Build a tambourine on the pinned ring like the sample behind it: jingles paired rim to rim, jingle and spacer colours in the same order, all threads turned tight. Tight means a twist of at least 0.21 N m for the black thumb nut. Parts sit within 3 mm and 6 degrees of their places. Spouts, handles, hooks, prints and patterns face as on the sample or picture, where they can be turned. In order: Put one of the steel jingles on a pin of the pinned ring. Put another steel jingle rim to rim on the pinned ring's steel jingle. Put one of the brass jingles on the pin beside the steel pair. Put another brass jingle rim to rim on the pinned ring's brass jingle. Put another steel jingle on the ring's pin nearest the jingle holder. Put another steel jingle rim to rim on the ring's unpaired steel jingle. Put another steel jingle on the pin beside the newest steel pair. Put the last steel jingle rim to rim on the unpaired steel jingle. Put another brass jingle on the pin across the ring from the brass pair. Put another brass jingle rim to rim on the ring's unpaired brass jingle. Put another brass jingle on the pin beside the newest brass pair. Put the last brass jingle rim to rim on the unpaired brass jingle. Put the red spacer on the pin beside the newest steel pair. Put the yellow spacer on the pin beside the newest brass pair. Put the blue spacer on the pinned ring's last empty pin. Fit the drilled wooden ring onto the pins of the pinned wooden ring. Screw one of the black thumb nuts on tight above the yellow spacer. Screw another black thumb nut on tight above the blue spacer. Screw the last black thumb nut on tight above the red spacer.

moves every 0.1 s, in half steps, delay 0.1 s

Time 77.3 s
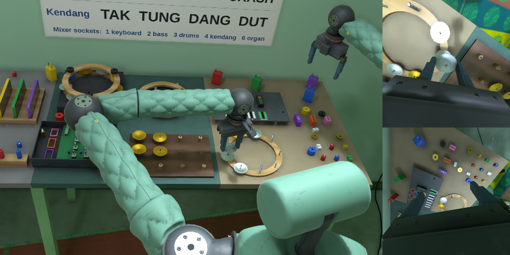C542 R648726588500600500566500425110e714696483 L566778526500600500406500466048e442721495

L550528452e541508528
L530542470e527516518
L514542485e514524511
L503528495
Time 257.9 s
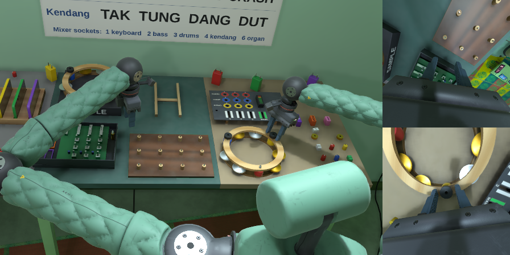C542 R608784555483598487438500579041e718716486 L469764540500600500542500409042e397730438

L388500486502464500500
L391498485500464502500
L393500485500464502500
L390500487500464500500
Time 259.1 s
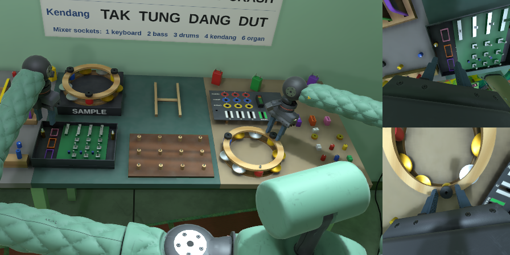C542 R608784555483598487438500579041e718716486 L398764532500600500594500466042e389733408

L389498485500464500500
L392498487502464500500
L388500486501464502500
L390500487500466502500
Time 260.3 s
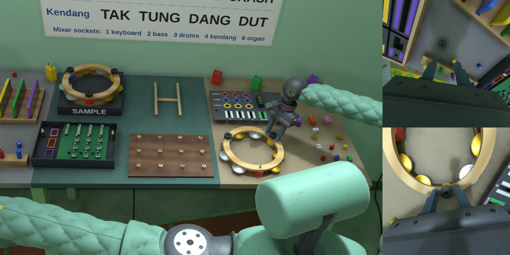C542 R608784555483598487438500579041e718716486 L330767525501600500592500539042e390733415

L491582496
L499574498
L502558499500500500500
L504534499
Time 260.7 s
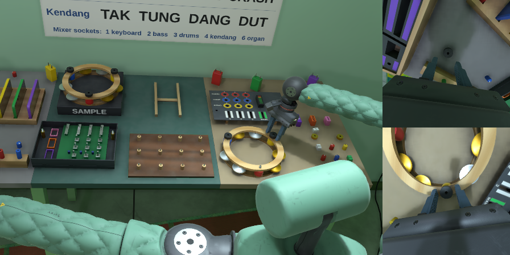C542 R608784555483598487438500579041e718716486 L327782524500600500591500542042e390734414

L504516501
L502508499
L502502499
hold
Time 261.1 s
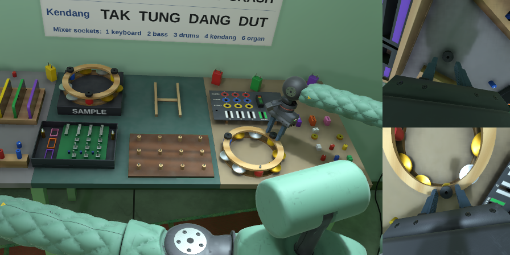C542 R608784555483598487438500579041e718716486 L327787525500600500590500543042e390734414

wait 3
L502496499
hold
hold
L503500497
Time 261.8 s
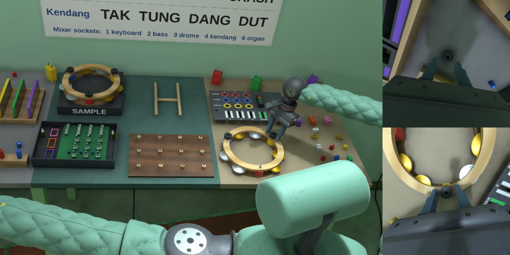C542 R608784555483598487438500579041e718716486 L327787525500600500590500543042e390734414

hold
L502500499
L502506500500506500500
L499514504500512500500
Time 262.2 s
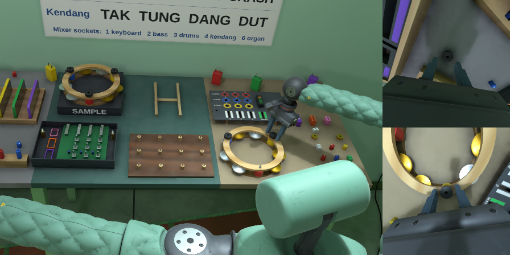C542 R608784555483598487438500579041e718716486 L327787525500600500591500542042e390734414

L499526504500514500500
L499532504502514500500
L500528502502510500500
L500518498
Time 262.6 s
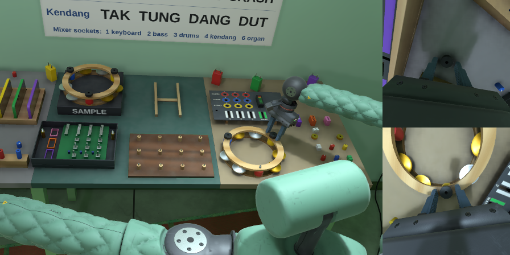C542 R608784555483598487438500579041e718716486 L327793526500600500594500533042e390735416

L500508498
hold
L502500499
L503500497500500500480
hold
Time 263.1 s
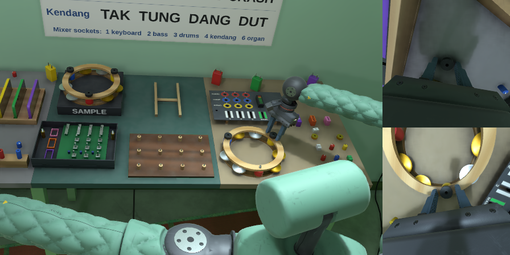C542 R608784555483598487438500579041e718716486 L326795526500600501595500532042e390735416

hold
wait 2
L502498499500500500492
hold
hold
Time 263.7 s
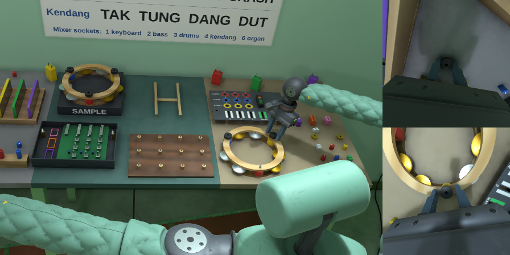C542 R608784555483598487438500579041e718716486 L327795526500600500595499532028e390735416

L500482498
L500460498
L502428499
L502402499
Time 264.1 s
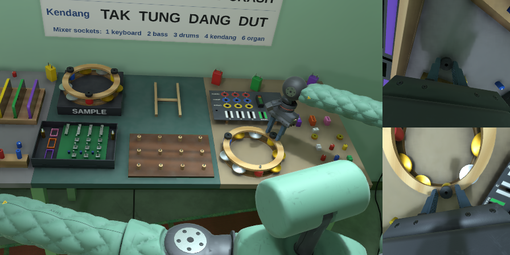C542 R608784555483598487438500579041e718716486 L326789526500600500595499532028e390735416

L505392497
L511398496
L531420497500502502500
L554448496
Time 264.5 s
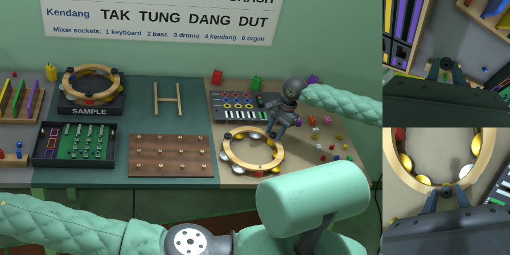C542 R608784555483598487438500579041e718716486 L328768526500600501595499532028e390733417

L583474495500504500500
L606490494
L619498493500504498500
L621500493499504498500
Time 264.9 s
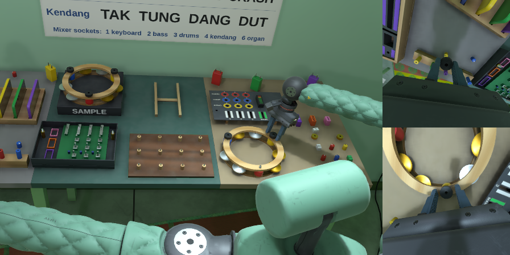C542 R608784555483598487438500579041e718716486 L346763525499600501595501530028e389732409

L618502494499504498500
L618502494500504498500
L619502493500504498500
Re492502506 L619500493500504498500e499508496
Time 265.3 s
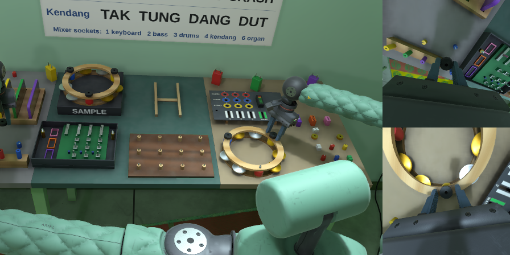C542 R608784555483598487438500579041e718716486 L370763524499600500596501527028e388732401

L618500494500504498500
L625500494500504498500
L623502493498504500500
L619500493499504498500
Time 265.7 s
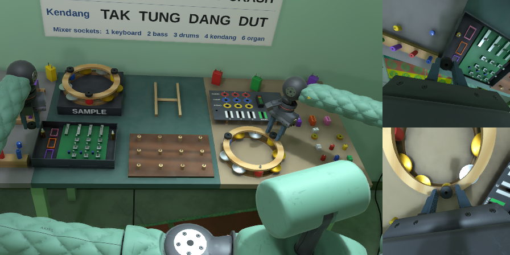C542 R608784555483598487438500579041e718716486 L395763523499600500597501525028e387732398

L619500493500504498500
L617502492500506498500
L621502493
L616500494500504500500
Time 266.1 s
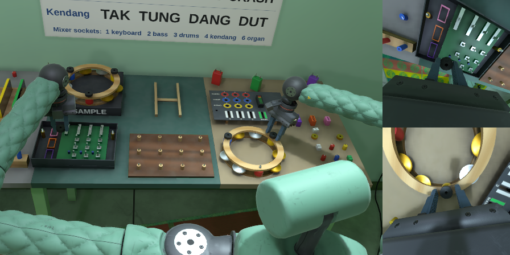C542 R608784555483598487438500579041e718716486 L419763522500600500598500521028e388732400

L618500494500504500500
L616500494500504498500
L618500494500504498500
L619500493500504500500
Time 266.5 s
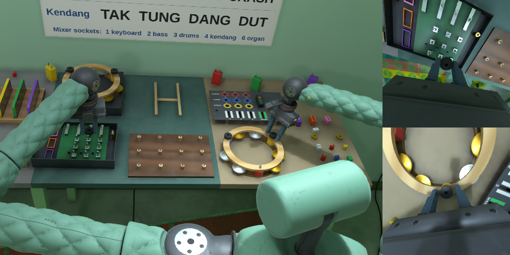C542 R608784555483598487438500579041e718716486 L443763521500600501598500519028e389732408

L619500493498504500500
Re493502504 L616500494499504498500e516496572
L619500493500504498500
L619498493500504500500
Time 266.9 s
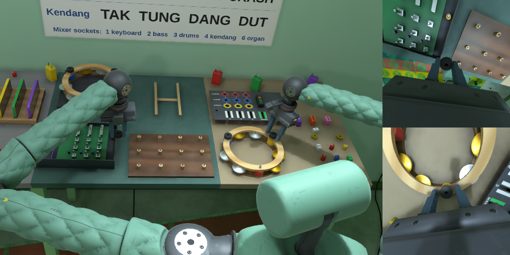C542 R608784555483598487438500579041e718716486 L467763520500600500599500516028e391733420

L621502493500506500500
L616500494
L615500492500504498500
L619500491500504500500e545494599
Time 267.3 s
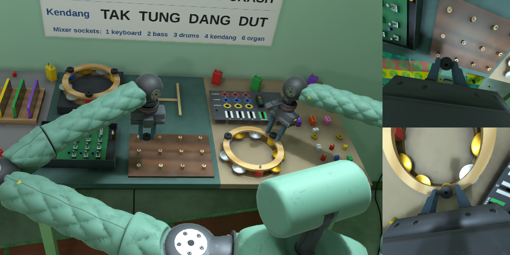C542 R608784555483598487438500579041e718716486 L492763519500600500599500513028e396732436

L619500493500504500500e549492600
L619500493500504500500e558494604
L616500494500504498500e563496601
L614500494500504498500
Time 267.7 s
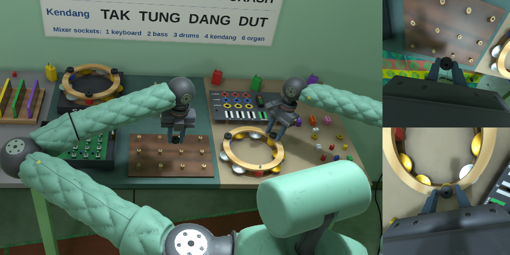C542 R608784555483598487438500579041e718716486 L516763517499600500599501510028e406731456

L617500492500504500500
L619500493500504500500
L619500493500504500500e583494595
L619500493500504498500e592490591
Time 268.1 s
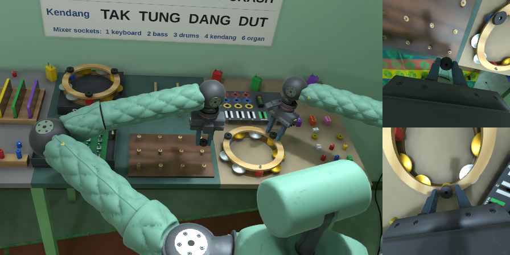C542 R608784555483598487438500579041e718716486 L541763516500600500600500507028e421730476

L616500494500504498500
L614502494500504500500
L617502492500504500500
L619502493500504500500
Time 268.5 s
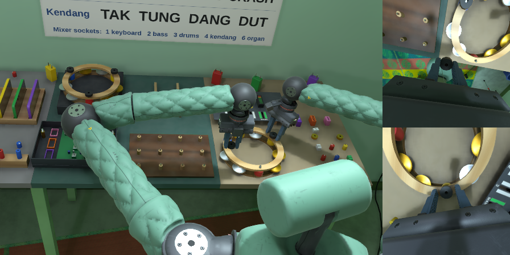C542 R608784555483598487438500579041e718716486 L565763515499600500600501504028e440728494

L610502493500504498500e603492561
L600504492500504498500
L578518493
L548534495502502500500
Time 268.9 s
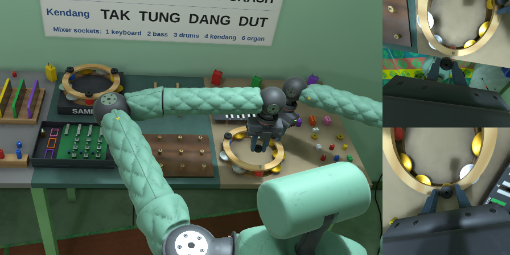C542 R609784555483598487438500579041e718717486 L587764514500600500600500501028e461727507

L521540497
L509532498
L500518498
L499510498
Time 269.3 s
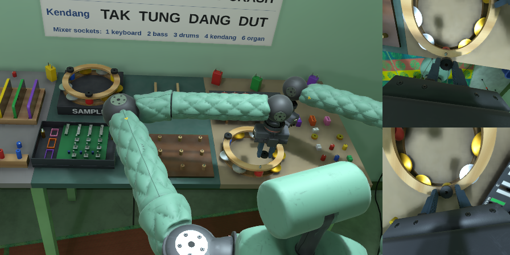C542 R609784555483598487438500579041e718716486 L592771514500600500600500501028e468730511

hold
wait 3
L499502498
L497504497
hold
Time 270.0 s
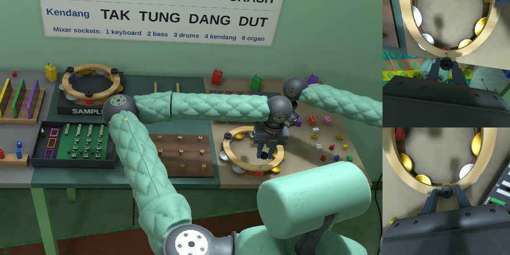C542 R609784555483598487438500579041e718716486 L592772514500600500600500501028e468731511

hold
hold
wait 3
L500512498
L500524498
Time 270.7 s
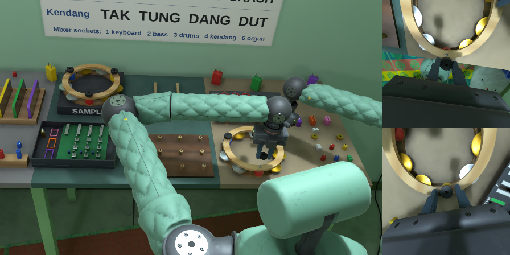C542 R609784555483598487438500579041e718716486 L592772514500600500600500501028e467731510

L499536498
L499538498
L501530496
L500520498
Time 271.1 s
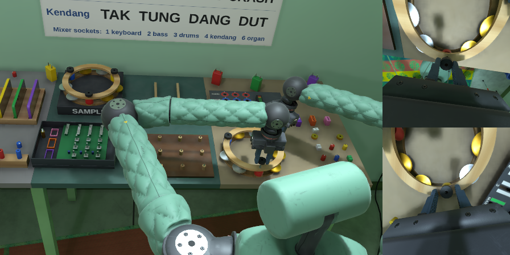C542 R609784555483598487438500579041e718716486 L591779514499600500600501501028e467734510

L500510498
L500506498
hold
hold
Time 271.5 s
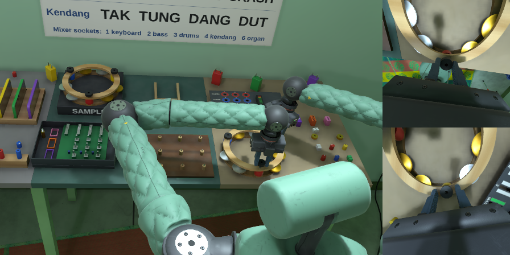C542 R609784555483598487438500579041e718716486 L592781514500600500600500501028e467736510

hold
L499502498
L499506498
L500508498
L500508498
L500508498
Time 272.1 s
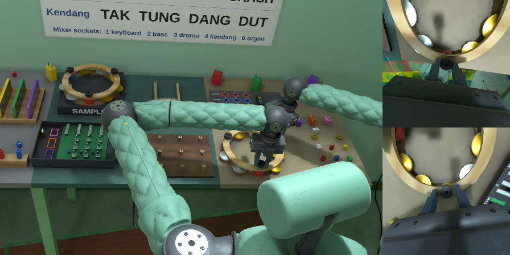C542 R609784555483598487438500579041e718716486 L592782514500600500600500501028e467737510

L499508498
L500508498
L500508498
L500506498
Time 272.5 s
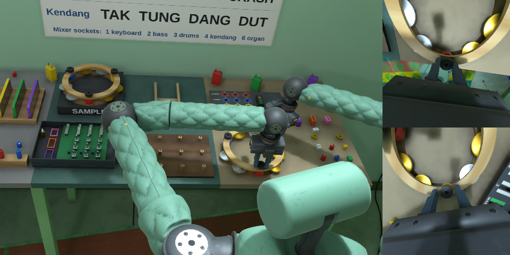C542 R609784555483598487438500579041e718716486 L592783514500600500600500501028e467737510

hold
hold
L498506500500544500500
L498506500500588500500e500500500
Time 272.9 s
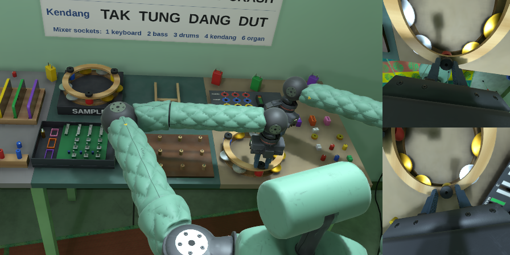C542 R609784555483598487438500579041e718716486 L592783514500600500600500499028e467738510

L498506500500612502500
L500506498500612502500
L500506498500612500500
L500506498500614500500e504504501
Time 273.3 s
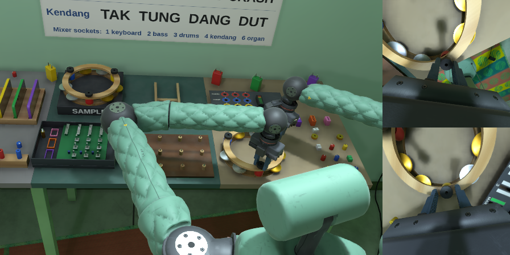C542 R609784555483598487438500579041e718717486 L592784514500600500570500429028e466738510

L500506498500612502500
L500506498502610500500
L499506498500612500500
L499506496500610500500e504502501
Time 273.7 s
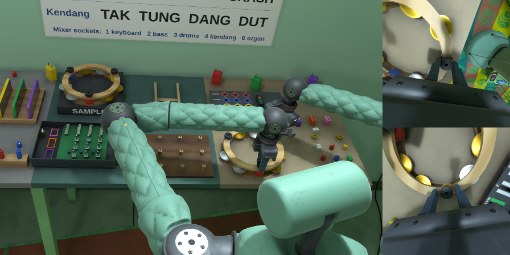C542 R609784555483598487438500579041e718716486 L592784514500600500498500400028e466738510

L499506496502612500500
L501506496502612500500
L500506498502612500500
L500506498500612500500e504506501
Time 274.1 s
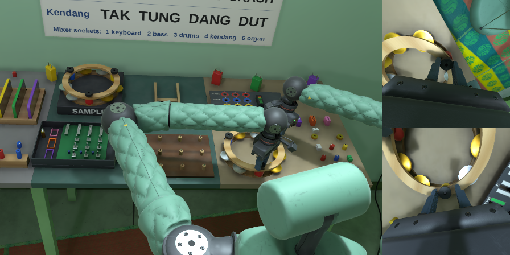C542 R609784555483598487438500579041e718717486 L592784514500600500427500432028e467739510

L499506498500612500500
L499506498500610500500
L499506498500610500500e500504502
L499506498500612500500
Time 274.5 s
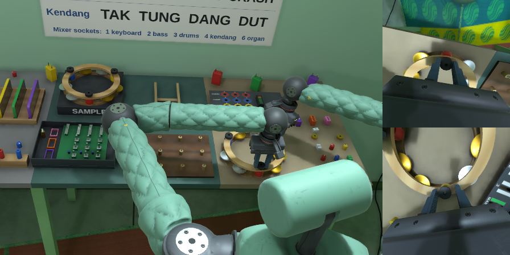C542 R609784555483598487438500579041e718716486 L592784514500600500400500505028e467739510

L499506498500612500500
L499506498500612500500e500504500
L499506498500612500500
L499506498500612500500
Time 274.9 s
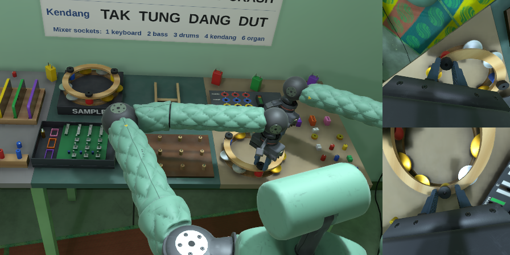C542 R609783555483598487438500579041e718717486 L592784514499600500435500576028e467739510

L499506498500606500500e498506500
L499506498500572500500
L498506500500530500500
hold
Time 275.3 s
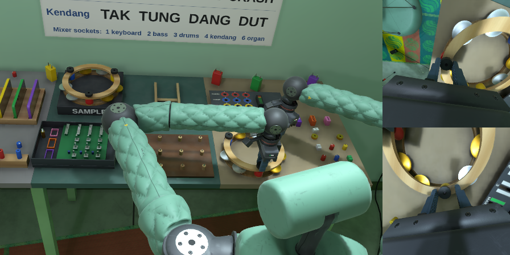C542 R609784555483598487438500579041e718716486 L592784514500600500491500600028e467739510

hold
L500502498500500500500
hold
hold
hold
L500500498500500500500
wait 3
R500502498500500500486 L500500498500500500511
hold
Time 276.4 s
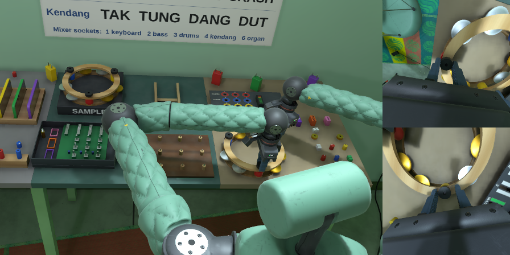C542 R609784555483598487438500579041e718716486 L592784514500600500493500600028e467739510

hold
R500500498
hold
L499502498500472500500
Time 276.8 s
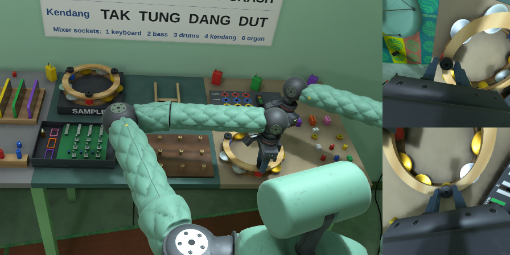C542 R609784555483598487438500579029e718716486 L592784514500600500493500600039e467739510

R499500498502500500497 L498504500500430500500
L498506500500402500500
L500504498500394498500e498502500
R500500498 L500502498500390498500
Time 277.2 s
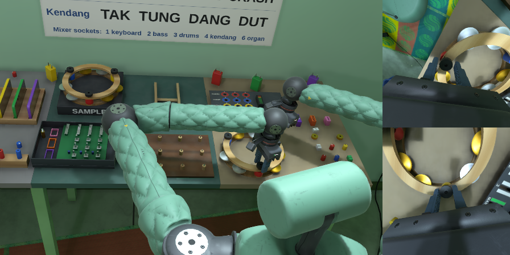C542 R609784555483598487438500579029e718716486 L592784514500600500452500588039e467740510

L500500498500390500500
L500500498500386502500
L500502498500386500500e502498500
L499500498500388500500
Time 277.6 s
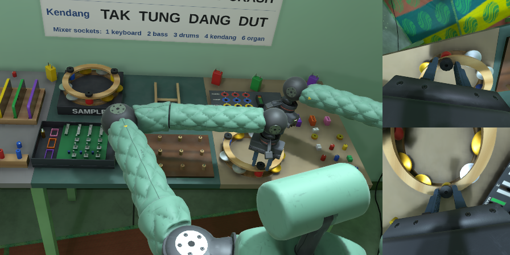C542 R609784555483598487438500579029e718717485 L592784514500600500404500528039e467740510

L499500498500388500500
L500504498500390500500
L500500498500390500500
L500500498500390500500e506500501
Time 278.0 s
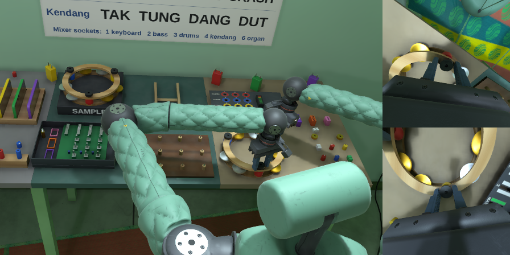C542 R609784555483598487438500579029e718716486 L592784514500600500414500449039e466740510

L500500498500388500500
L500500498500388500500e504498501
L499502498500386500500
L499502498500390500500
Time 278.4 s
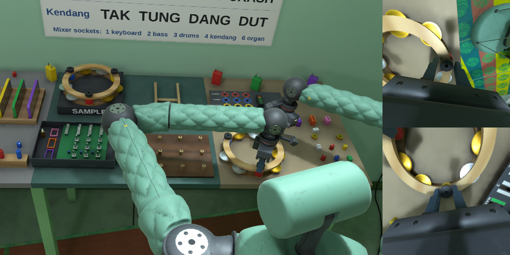C542 R609784555483598487438500579029e718716486 L592784514500600500477500403039e467739510

L499502498500388500500e504502501
L500500498500390500500
L500500498500388500500e506500501
L500500498500388500500
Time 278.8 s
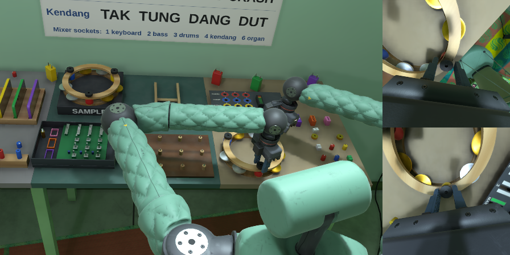C542 R609784555483598487438500579029e718716486 L592784514500600500554500416039e466739510

L500500498500388500500e501498502
L500502498500388500500
L500500500500388500500
R499500498500500500500 L500498500500388500500
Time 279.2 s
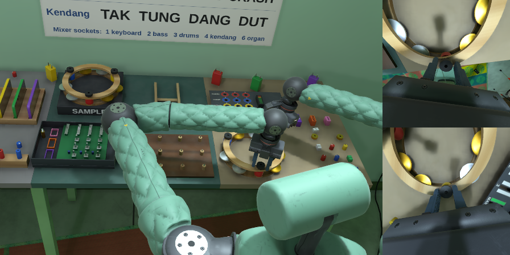C542 R609784555483598488438499579029e718717485 L592784514500600500598500480039e467739510

R499500498 L499504498500386500500e498500500
L499502498500412500500
L499500498500454500500
hold
